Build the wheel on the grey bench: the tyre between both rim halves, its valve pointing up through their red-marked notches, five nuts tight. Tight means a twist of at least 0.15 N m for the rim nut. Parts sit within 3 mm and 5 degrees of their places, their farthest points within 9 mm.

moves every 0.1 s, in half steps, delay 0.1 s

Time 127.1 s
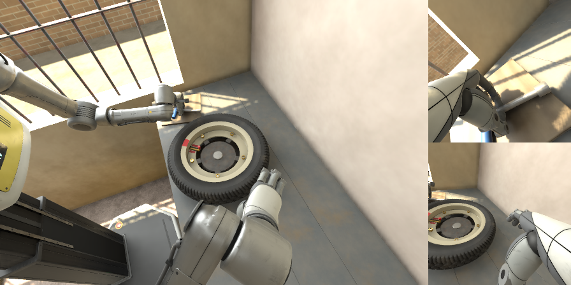C554 R503629294472594520559500581104t506461615i525643612m507643612r489644608e439618215 L435688440500600500500500400000t518460622i521439623m507453573r489456565e348639395

L497494500t502484493m500500497r500499497
L497486500t502484493m500500497
L497480500
L500476500t502484494i501516491m500499498r500499499
L500472500
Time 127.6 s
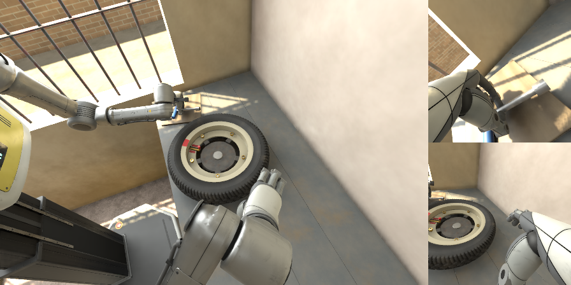C554 R503629294472594520559500581104t506461615i525643612m507643612r489644608e439618215 L434686440500600500500500400000t518460621i521439624m507453569r489455561e348639395

L497468500
L497472500e502496510
L497478500
L500486500
hold
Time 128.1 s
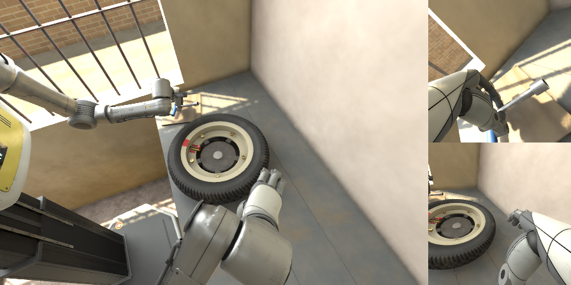C554 R503629294472594520559500581104t506461615i525643612m507643612r489644608e439618215 L434680440500600500499500400000t518460622i521439624m507452568r489454561e348639396

hold
hold
L497492500
L497484500
L497478500
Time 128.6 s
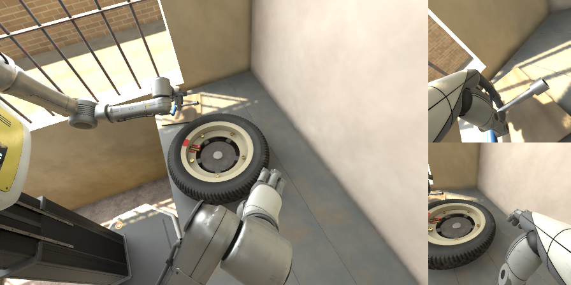C554 R503629294472594520559500581104t506461615i525643612m507643612r489644608e439618215 L435678440500600500500500400000t518460622i521439624m507452568r489454561e348639396

L499474499
L499470499
L499464499500502500500t504484493r500499499
L504460490500510506500
L509454478500522511500t505484493
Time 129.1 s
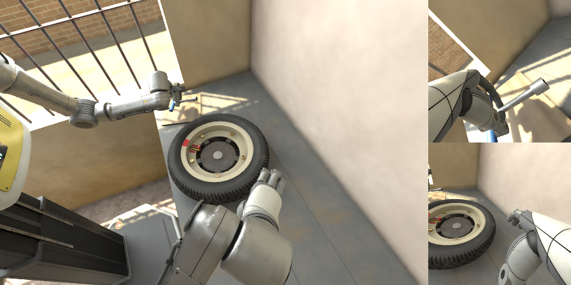C554 R503629294472594520559500581104t506461615i525643612m507643612r489644608e439618215 L435670439498600500496500400000t518460622i521439624m507452568r489453560e350638398

L517440464502534521500t505484493e527484530
L524424454505544527500t505484493e538478538
L526414445508552529500t505484493e547474538
L527414441510556531500t505484493e551472536
L527424435514558532500t505484493
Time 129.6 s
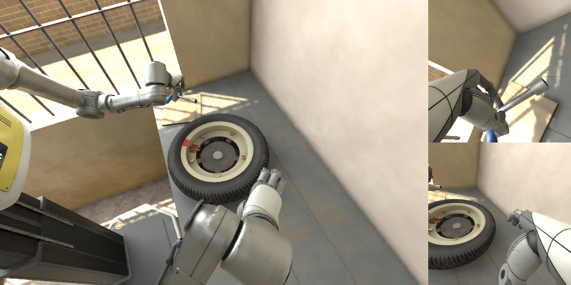C554 R503629294472594520559500581104t506461615i525643612m507643612r489644608e439618215 L440651426477596513455501411000t518460622i522439624m507452568r489453560e359633406

R496496502i500499501m500499501r500499501 L527438432518560530500t506484493e550480511
R492494509500496500500 L527456430524562527500t506484493e541486503
R487490520499490499500t500501500i500497502m500498501r500497502 L527468430525562526500t506484493
R480482539498482496500t500502502m500499501r500497502 L524480433526562522500t506484493
R471472558498474496500t499509506i500494504m500497502r500494506 L521488433530562517500t506484493
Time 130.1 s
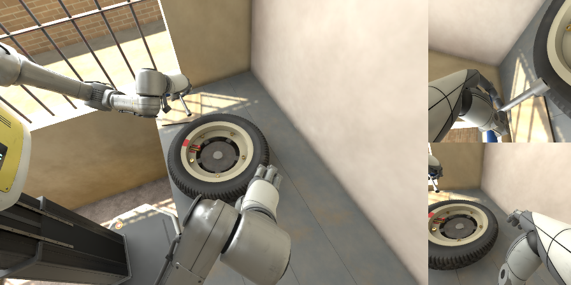C554 R501627298472594518553500585104t506462615i525640614m507641613r489641610e441617217 L448639409472582550413500450000t518460622i522439624m507452568r489453560e369628410

R459464579498464496500t500503502i500497503m500498503r500498503 L519492433532562513500t506484493
R453458595497456494500t500504503i500497504m500496505r500496504 L519494433532562510500t506484493
R449456603498454493500t500503505i500497504m500496505r500494505e558478578 L517496434533560506500t507484493e513474531
R446454605498452493500i500495505m500494505e554478588 L517496434534562501500t507484493
R446452605501452493500t500504504i500494505m500494505r500494504 L516496436534562496500t507484493
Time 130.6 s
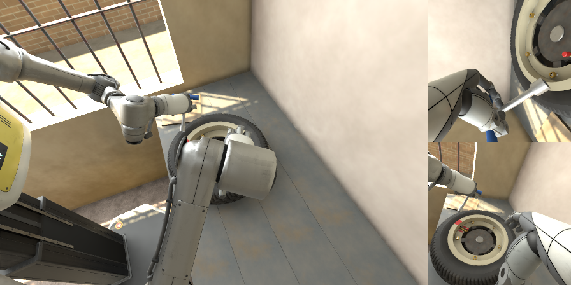C554 R487616326474596502511500599104t506471625i525633621m507634621r489632619e456611235 L456637390510555583401500512000t518460622i522439624m507452568r489453560e372622417

R448452604501452493500t501506502i500494505m500493505r500495504 L514496437534562493500t507484493
R446454603501452493500i500494505m500495504r500495504 L515496440532562489500t507484493
R446454603503452494500t501505501i500494504m500494504r500495504 L515496443531562485500t507484493e503460547
R446454603503454494500t501507503i500493505m500495504r500495504 L516496444529562480500t507484493e505454548
R447460598504456493500t501507502i500493504m500494504r500495503 L518498446526562478500t508484493e506452546
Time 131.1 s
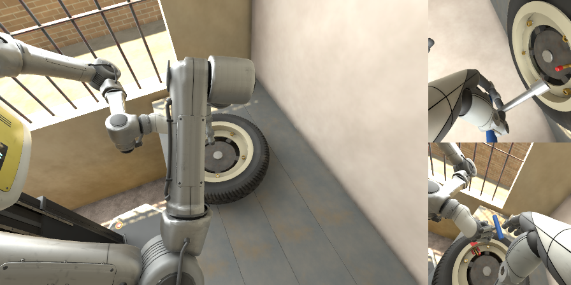C554 R475605351480598493470500595104t507479628i525624628m507625627r489625624e468600262 L462635375558527577420500560000t518460622i522439624m507452568r489453560e373613427

R454488580505462494500t501507503i500494504m500495504r500495503 L515498448522560476500t508484493e507454542
R462520552503472497500t500501500i500495503m500495503r500495503 L515498454519554477500t508484493e510456536
R474542522501486499500m500495503r500496503 L511498467513540482500t508484493e511464524
R484552499t500497498 L506498479508524491500t508484493
R490550491t500501501 L504498487503512497500t508484493
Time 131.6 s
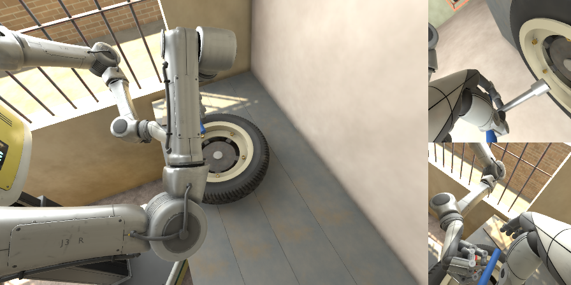C554 R467611364485598491450500586104t508482628i525617633m507617633r489618629e466600274 L466634364587504549451500587000t518460622i522439624m507452568r489453560e375604434

R493538490t500502501i500498500 Lt508484493
R494520495t500511503i500494502m500497500 Lt509484493
Rt500502501i500501500m500500501 Lt509484493
Rt500505501i500498500m500499500 Lt509484493
R499498499t500497500i500503499m500501500 Lt509484493
